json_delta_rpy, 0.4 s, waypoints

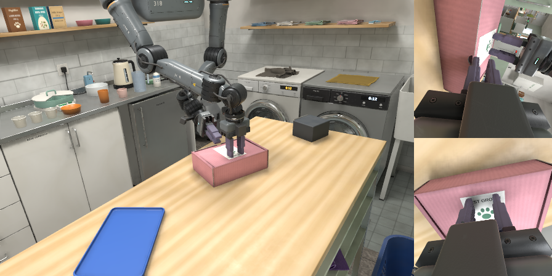R 518 -2 88, 0 0 -100, 1 -100 0, 34. L 393 -5 96, 94 0 -34, 34 0 94, 14. Base. Camera 1306 -519 559, -81 42 -40, 48 88 -6

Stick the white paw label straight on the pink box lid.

{"right": {"position": {"x": -0.2, "y": -0.1, "z": -3.0}, "rotation": {"roll": 0.2, "pitch": 0.2, "yaw": 0.0}}, "left": {"position": {"x": -5.6, "y": 5.0, "z": 2.2}}, "base": {"forward": 0.1, "left": 0.0, "turn_left": 0.0}}
